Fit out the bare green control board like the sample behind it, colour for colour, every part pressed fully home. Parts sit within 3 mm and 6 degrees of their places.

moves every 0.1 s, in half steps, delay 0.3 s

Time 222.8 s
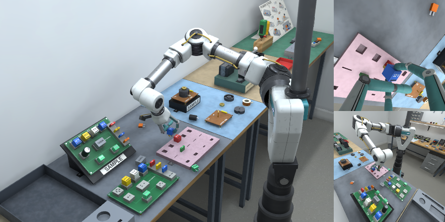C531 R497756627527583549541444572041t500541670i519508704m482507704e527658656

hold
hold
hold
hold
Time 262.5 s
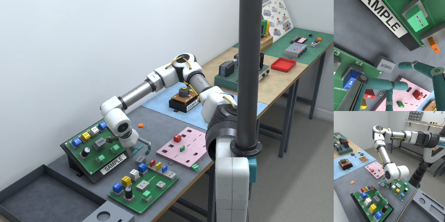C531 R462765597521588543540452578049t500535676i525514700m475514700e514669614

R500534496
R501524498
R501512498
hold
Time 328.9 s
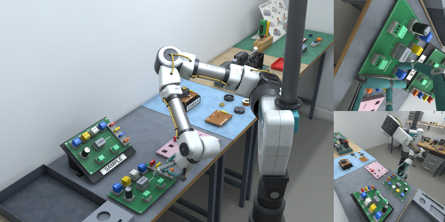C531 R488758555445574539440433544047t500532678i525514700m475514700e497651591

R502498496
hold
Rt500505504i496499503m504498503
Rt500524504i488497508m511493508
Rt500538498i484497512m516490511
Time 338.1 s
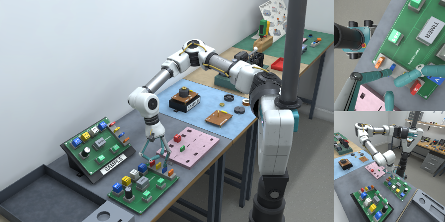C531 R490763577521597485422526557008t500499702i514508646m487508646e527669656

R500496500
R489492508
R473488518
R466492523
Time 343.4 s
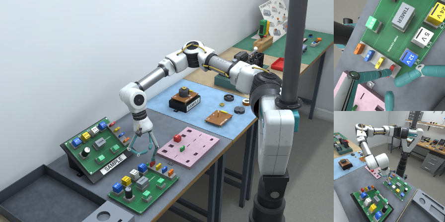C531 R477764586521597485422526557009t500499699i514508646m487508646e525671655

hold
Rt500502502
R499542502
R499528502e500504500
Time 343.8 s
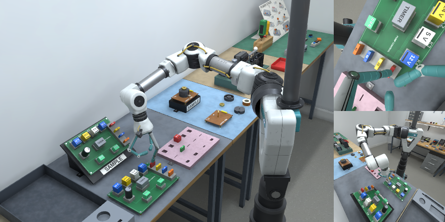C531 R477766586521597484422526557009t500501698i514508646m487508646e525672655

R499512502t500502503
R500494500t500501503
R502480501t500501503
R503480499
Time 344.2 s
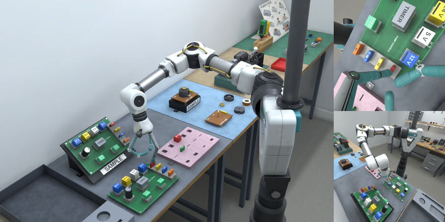C531 R477766586521597484422526557008t500501698i514508646m487508646e525672654

Rt500499500
Rt500499498
Rt500499498
hold
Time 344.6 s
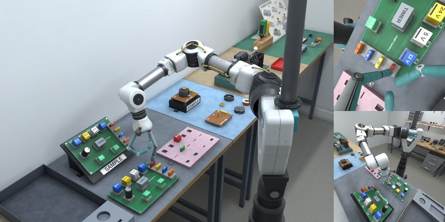C531 R476763587521597485422526557009t500501702i514508646m487508646e525670655

R500494496
R487486480
R470478461
R449480437
R433486420e434500427
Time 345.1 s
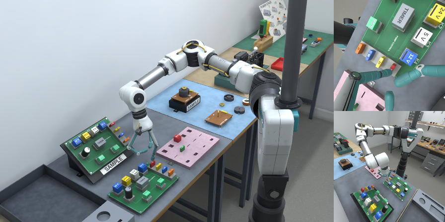C531 R477763587521597485422526557008t500500700i514508646m487508646e526670655

R425494409e427504413
R420498404e429508404
R421500403e435512401
R422498405
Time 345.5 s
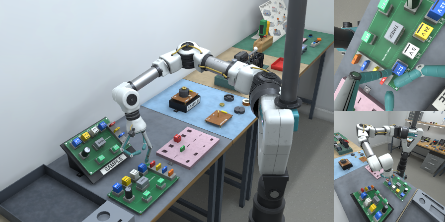C531 R469760578521597485422526557008t500500700i514508646m487508646e517669647

R429498413
R439500425
R452502440
R465504454
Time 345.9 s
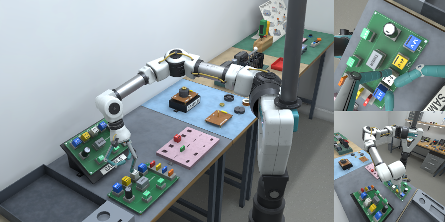C531 R452759559522596485422526557008t500500700i514508646m487508646e502671624

R480504472
hold
hold
hold
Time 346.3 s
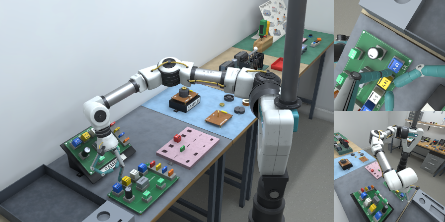C531 R444760550522597485422526557008t500500700i514508646m487508646e498673614

R501502498499500502500
R501506498
R501510498
R503510499
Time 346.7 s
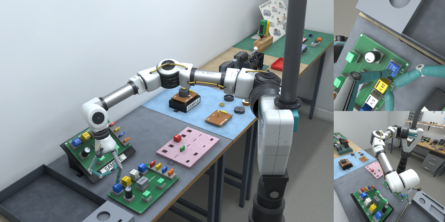C531 R443761548521597485422526557008t500500700i514508646m487508646e498674613

R503510499
R504514497
R502520496
R502530496
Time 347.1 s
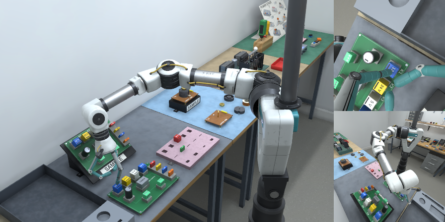C531 R443763548521597485422526557008t500500700i514508646m487508646e498675613

R501540498
R502548501t500499501
R502550501
Rt500500502
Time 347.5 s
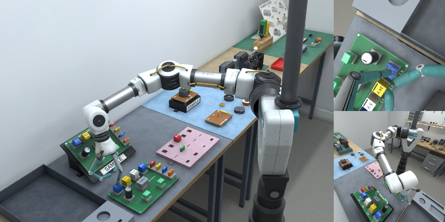C531 R443764548520597484422526557009t500501698i514508646m487508646e498677612

Rt500501502
R500544500
R502530501
R502510501t500501503
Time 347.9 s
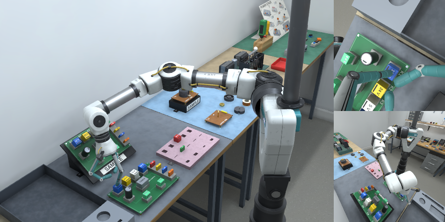C531 R443765548520597484422526556009t500502697i514508646m487508646e498678611

R501492503t500500503
R502476501t500498504
R504474500t500497503
R505478498t500498501
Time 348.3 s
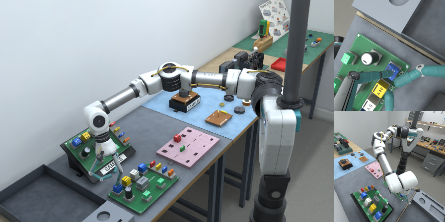C531 R443764548521597484422526556009t500502698i514508646m487508646e498677611

Rt500500499
Rt500501498
hold
hold
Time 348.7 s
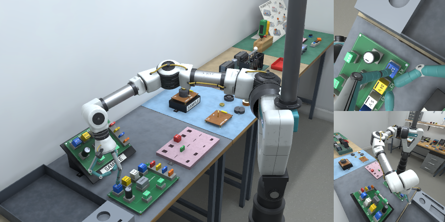C531 R443761548521597485422526557009t500499702i514508646m487508646e498675613

R502500496
R502504496
R502508496
R503508499
R503510499
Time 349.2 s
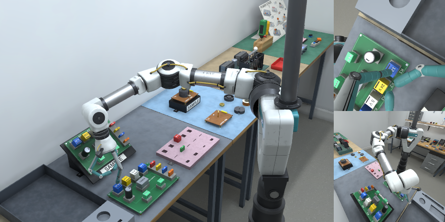C531 R443761548521597485422526557008t500500700i514508646m487508646e498675613

R503514499
R501524498
R501532498
R501542498
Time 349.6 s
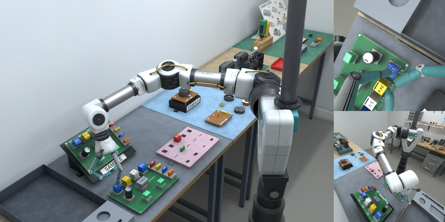C531 R443763548521597485422526557008t500500700i514508646m487508646e498676613

R501554498e499526493
R501556498e497524492
Rt500501502
Rt500502502
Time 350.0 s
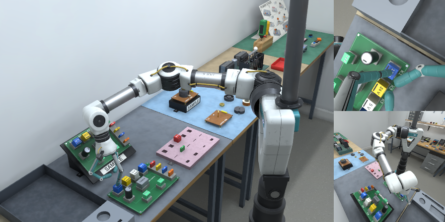C531 R443764548520597484422526557008t500500698i514508646m487508646e498677612

R497550501
R497534501
R497512501t500501503
R498492499t500501503
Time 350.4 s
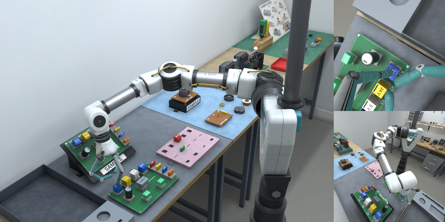C531 R443765548521596484422526556009t500502696i514508646m487508646e497677611

R500476500t500499504
R503476499t500499503
R505478498t500498501
Rt500500498
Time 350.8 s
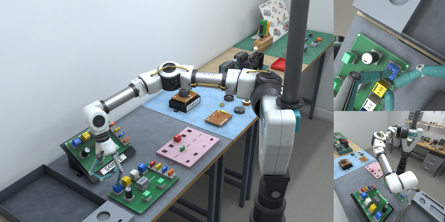C531 R443764548521597485422526557009t500501699i514508646m487508646e498676611

Rt500500498
hold
R503498499
R503500499
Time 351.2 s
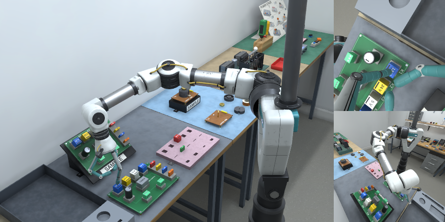C531 R443761548521597485422526557008t500500700i514508646m487508646e498674613

R503504499
R503508499501500498500
R503510499
R504510497
R504514497
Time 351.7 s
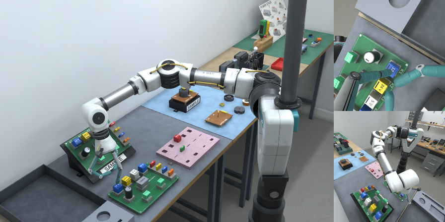C531 R443761548521597485422526557008t500500700i514508646m487508646e498674613

R504524497
R503534499
R501546498
R501558498
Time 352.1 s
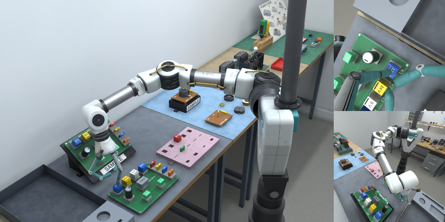C531 R443763548521597485422526557008t500500700i514508646m487508646e498676612

R500560500
Rt500501501
Rt500499504
R500554500
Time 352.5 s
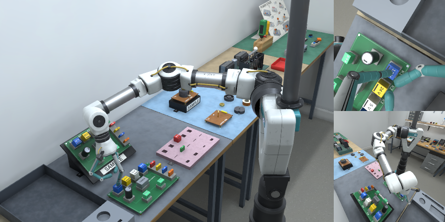C531 R443765548521596484422527556009t500501697i514508646m487508646e497678611

R499534502t500498505
R500514500t500499505
R500494500t500501503
R501478498t500499503
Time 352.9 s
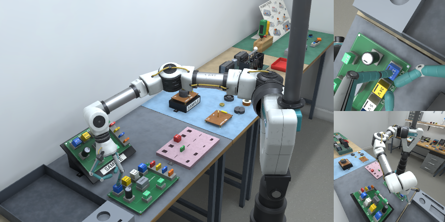C531 R443765548521596484422527556009t500501697i514508646m487508646e497678611

R503476499t500499502
Rt500499501
Rt500500499
Rt500500498
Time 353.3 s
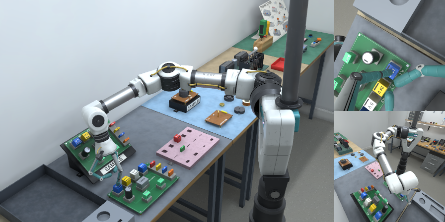C531 R443764548522596485422526557009t500501701i514508646m487508646e498677611

hold
hold
R502502496
R501508498
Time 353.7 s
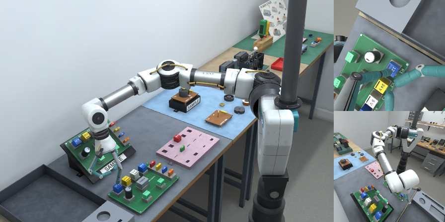C531 R443761549521597485422526557008t500500701i514508646m487508646e498675613

R501514498
R501518498
R502528496499500502500e499514497
R502536496e496518494
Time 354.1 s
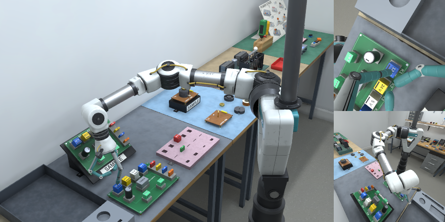C531 R443762548521597485422526557008t500500700i514508646m487508646e498675613

R503546499
R503558499
R500560500
Rt500500502
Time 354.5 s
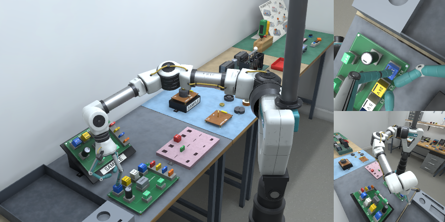C531 R443764548520597484422526557009t500501698i514508646m487508646e498676612

Rt500498504
Rt500498505
R499556502503500499500
hold
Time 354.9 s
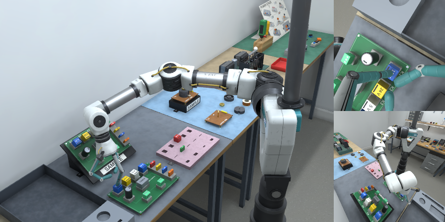C531 R443765548521596483422526556009t500502696i514508646m487508646e497678611

Rt500498505
Rt500500504
Rt500499504
Rt500498505
R499560502
R499558502
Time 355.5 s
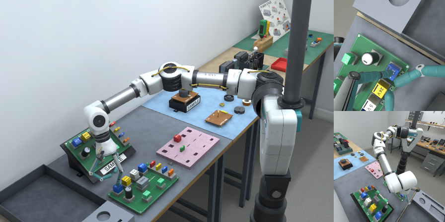C531 R443764548521596483422527557010t500503698i514508646m487508646e497678611

R499546502t500497504
R499530502t500497504
R500514500t500497504
R502496501t500497503
R503480499
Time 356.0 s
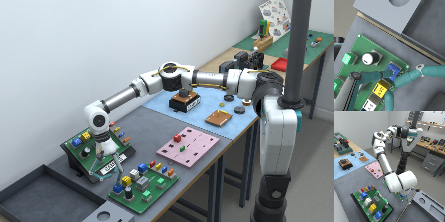C531 R443764548521596483422527557010t500502699i514508646m487508646e497677611

R504462500t500495502
R505444498t500499499
R505438498t500501498
R504442497t500502497
